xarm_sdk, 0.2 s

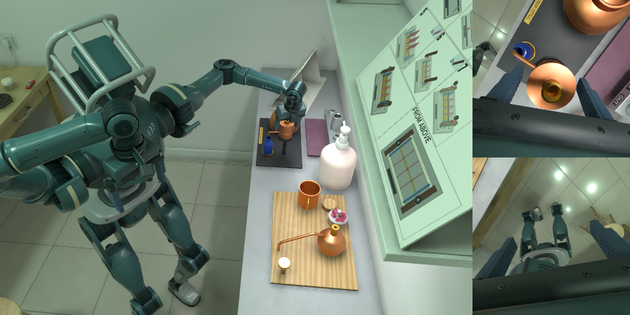R 329 -129 488, 0 0 -100, 0 -100 0, 110. L 224 638 169, -22 14 -96, 54 84 -1, 80. Base. Camera 871 -408 1117, -49 55 -68, 75 66 -1
right.set_servo_cartesian([328.7, -128.5, 487.6, -180.0, 0.0, 0.0])
right.set_gripper_position(850)
left.set_servo_cartesian([223.8, 637.9, 168.5, -179.6, -15.2, 147.2])
left.set_gripper_position(617)
base.move(0.0, 0.0, 0.0)

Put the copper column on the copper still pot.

left.set_servo_cartesian([224.3, 637.5, 185.5, -179.5, -15.2, 147.1])
base.move(-0.2, 0.1, 0.0)
